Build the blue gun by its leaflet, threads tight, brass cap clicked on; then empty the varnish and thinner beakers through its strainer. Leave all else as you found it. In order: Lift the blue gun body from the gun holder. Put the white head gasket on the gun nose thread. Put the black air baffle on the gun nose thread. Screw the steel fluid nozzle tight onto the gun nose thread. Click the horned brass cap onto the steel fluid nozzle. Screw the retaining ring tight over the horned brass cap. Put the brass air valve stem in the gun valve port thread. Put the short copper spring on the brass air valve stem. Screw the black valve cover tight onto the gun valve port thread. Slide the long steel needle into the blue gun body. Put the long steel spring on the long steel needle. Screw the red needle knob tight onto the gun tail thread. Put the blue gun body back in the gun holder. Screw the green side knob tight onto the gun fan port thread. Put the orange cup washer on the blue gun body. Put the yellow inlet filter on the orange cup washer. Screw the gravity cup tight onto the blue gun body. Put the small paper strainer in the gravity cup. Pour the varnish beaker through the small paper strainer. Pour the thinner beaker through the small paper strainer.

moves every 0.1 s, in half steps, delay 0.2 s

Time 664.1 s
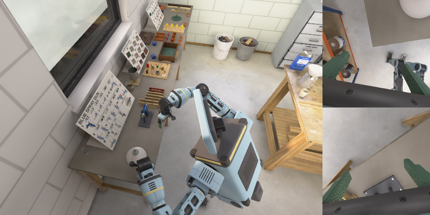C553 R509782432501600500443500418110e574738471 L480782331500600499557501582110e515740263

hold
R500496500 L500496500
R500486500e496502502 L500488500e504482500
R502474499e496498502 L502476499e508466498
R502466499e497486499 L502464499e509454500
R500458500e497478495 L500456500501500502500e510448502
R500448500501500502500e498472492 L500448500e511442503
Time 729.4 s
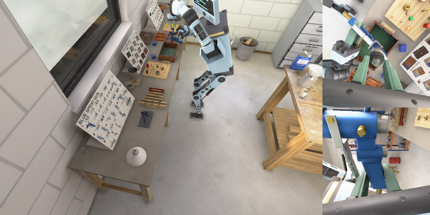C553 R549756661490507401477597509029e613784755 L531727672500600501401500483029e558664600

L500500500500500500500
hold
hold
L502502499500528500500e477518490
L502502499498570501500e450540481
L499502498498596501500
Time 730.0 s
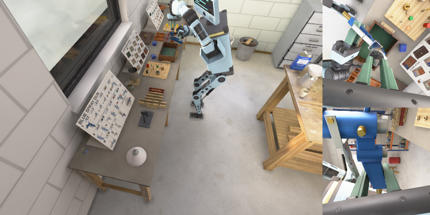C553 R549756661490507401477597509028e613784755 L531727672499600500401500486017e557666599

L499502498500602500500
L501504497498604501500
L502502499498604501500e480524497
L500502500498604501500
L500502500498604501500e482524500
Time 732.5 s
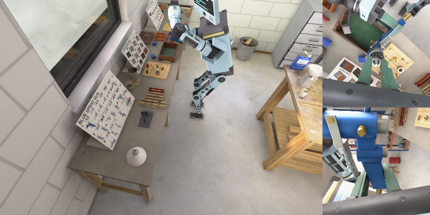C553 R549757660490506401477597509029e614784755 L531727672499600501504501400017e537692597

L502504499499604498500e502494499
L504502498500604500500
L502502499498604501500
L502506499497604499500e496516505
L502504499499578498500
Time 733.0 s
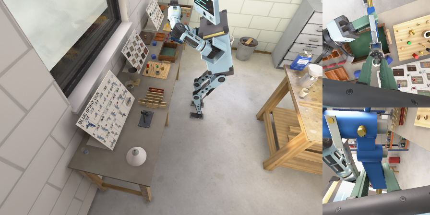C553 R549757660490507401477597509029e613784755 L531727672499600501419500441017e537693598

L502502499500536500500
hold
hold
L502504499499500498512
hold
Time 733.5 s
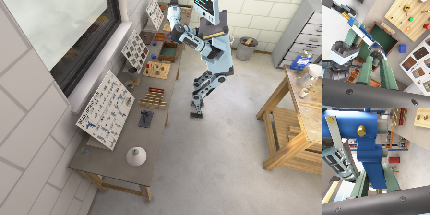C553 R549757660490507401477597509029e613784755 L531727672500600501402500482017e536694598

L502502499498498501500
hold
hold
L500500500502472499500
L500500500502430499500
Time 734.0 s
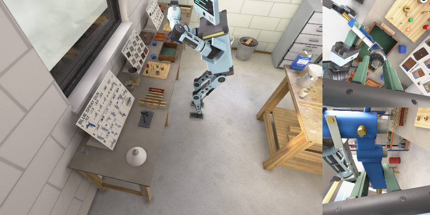C553 R549756661490506401477597509029e613784755 L531728672500600500402500482029e536694598

L500500500500404500500e506482499
L501498502500398500500
L500498500502396499500
L500502500502396499500e506484495
L500500500500396500500
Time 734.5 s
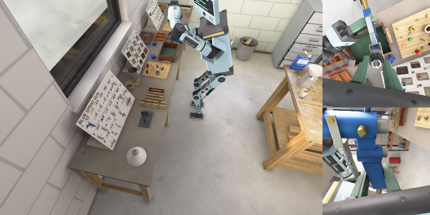C553 R549756661490507401477597509029e613784755 L531727672500600501439500421029e537691597

L500498500500396500500e510478497
L500498500502396499500
L500500500502396499500e511478494
L500502500501396497500
L501498502502396499500
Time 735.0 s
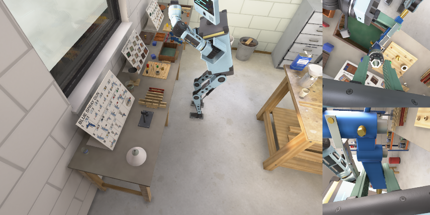C553 R549756661490507401477597509029e613784755 L531728672500600501532501405029e540685596

L500498500500396500500e514476497
L502500499499396498500
L500498500502396499500e515474499
L500500500502396499500
L500498500502396499500e518476500
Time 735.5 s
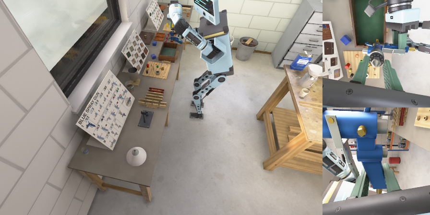C553 R549756661490507401477597509029e613784755 L531728672499600501599501483029e543680596

L500500500501396497500
L500498500502396499500e520474503
L500498500502398499500
L503498501502398499500e523474506
L500500500501400497500
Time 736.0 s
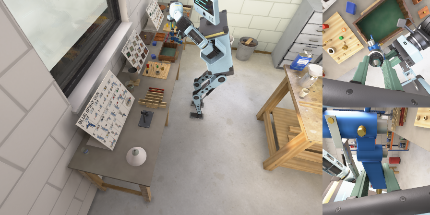C553 R549756661490507401477597509029e613784755 L531728672499600501575500566029e548673596

L500498500501400497500e509492504
L500500500502402499500e498500501
L500500500500402500500
L500500500501400497500e498502501
L502500499502400499500e495504498
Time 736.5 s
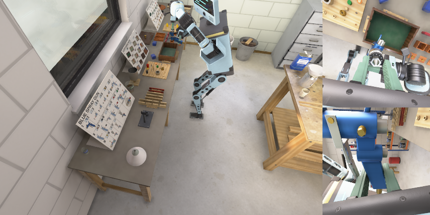C553 R549756661490507401477597509029e613784755 L531728672499600501491499600029e551670597

L499500498502402499500e496502497
L500498500502400499500
L501500502501398497500
L501498502500398500500
L502500499500396500500e531474511
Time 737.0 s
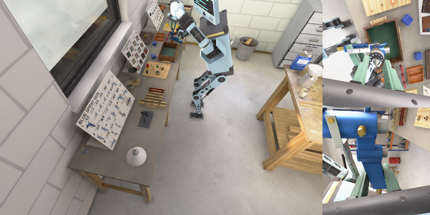C553 R549756661490507401477597509029e613784755 L531728672500600501414499551029e552669597

L502500499502408499500e541466515
L500498500502448499500
hold
hold
hold
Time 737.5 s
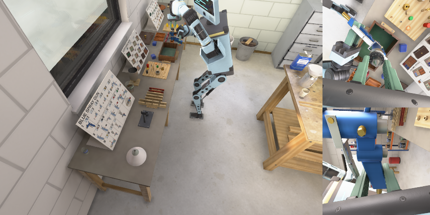C553 R549756661490507401477597509029e613784755 L531727672500600500402500482029e559664600

L500500500500500500471
hold
hold
hold
L502500499500514500500
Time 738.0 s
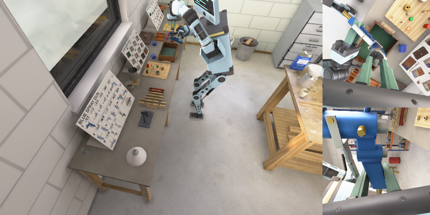C553 R549756661490507401477597509029e613784755 L531728672500600501402500482017e559664600

L502502499498552501500e461530486
L502502499498588501500
L499504498499602498500e452544486
L499502498498604501500e456546489
L502502499498604501500
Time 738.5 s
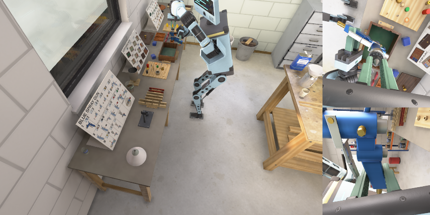C553 R549756661490506401477597509029e613784755 L531727672500600500407499537017e550671597

L502502499498604501500
L500502500498604501500e484522499
L499504498497604499500
L500504500498604501500
L500502500500604500500e490514498
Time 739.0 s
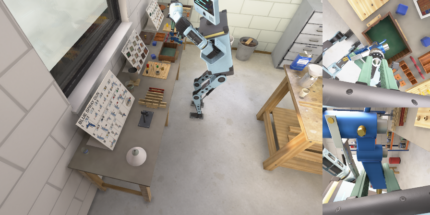C553 R549756661490506401477597509028e613784755 L531727672499600501470499595017e544680596

L502502499500602500500
L502502499498604501500e491516500
L502504499498606501500
L500502500498604501500e490518503
L500502500498604501500
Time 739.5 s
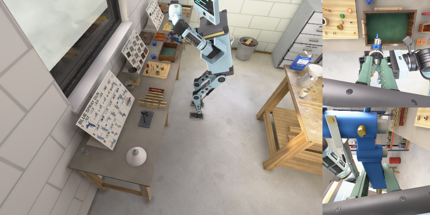C553 R549757661490506401477597508029e613784755 L531728672499600501562500578017e540684596

L503504501498604501500
L503504501498604501500e491520505
L503504501498604501500
L502504499498604501500
L502504499498604501500e494516505
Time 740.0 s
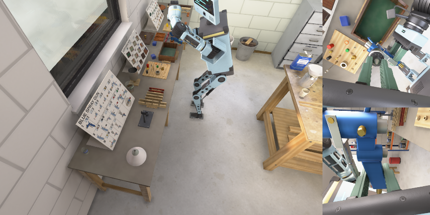C553 R549756661490506401477597508029e614784755 L531727672499600501600501492017e538690597

L503504501498606501500
L503504501498604501500e503494501
L503502501500604500500
L502502499500604500500e498502501
L502506499497604499500e503496501
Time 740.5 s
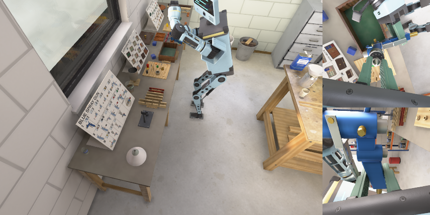C553 R549756661490506401477597509029e613784755 L531727672499600501549501413017e537691597

L503504501498604501500
L504502500498606501500e496512505
L502504499498604501500e498504501
L502504499497604499500
L502504499497606499500e497510504
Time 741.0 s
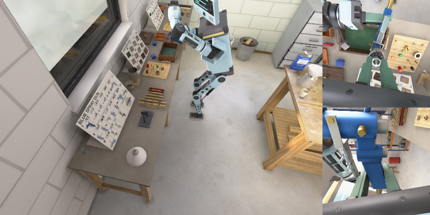C553 R549756660490507401476597509029e613784755 L531727672499600501455501411017e537692597

L502504499500606500500
L502504499500592500500
L502504499497552499500
hold
hold
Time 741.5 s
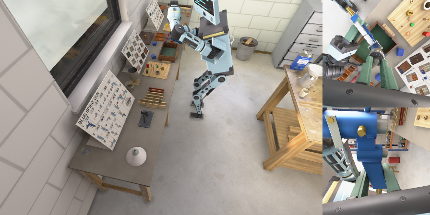C553 R549757660490507401477597509029e613784755 L531728672500600501402500480017e536696599

hold
L502504499500500500512
hold
hold
hold
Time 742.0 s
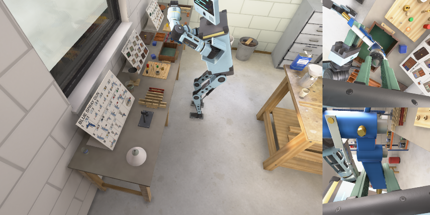C553 R549756661490507401477597509029e613784755 L531728672500600501401500483029e536696598

L502498499500486500500e502494499
L502498499500446500500
L500498500500412500500e507480496
L500500500502398499500
L500500500502396499500
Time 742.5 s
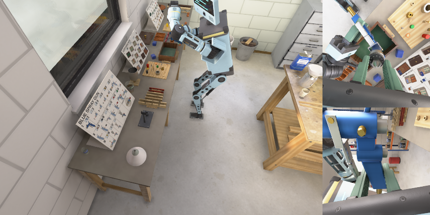C553 R549756661490506401477597509029e613784755 L531728672500600500414500449029e537694598

L500500500500396500500e507482496
L500498500500396500500
L500498500502396499500
L500500500502396499500e507482496
L500500500502398499500
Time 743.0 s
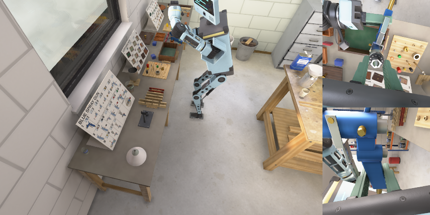C553 R549756661490507401477597509029e613784755 L531728672500600501505501400029e538690597

L500498500500396500500e512478496
L500500500499396498500
L503498501502396499500e512478496
L501500502502396499500
L500498500502396499500e513476500
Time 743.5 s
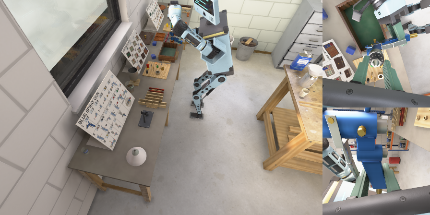C553 R549756661490507401477597509029e613784755 L531728672500600501580501440029e541684596

L500500500501396497500
L500498500502410499500e513478500
L500500500500448500500
hold
hold
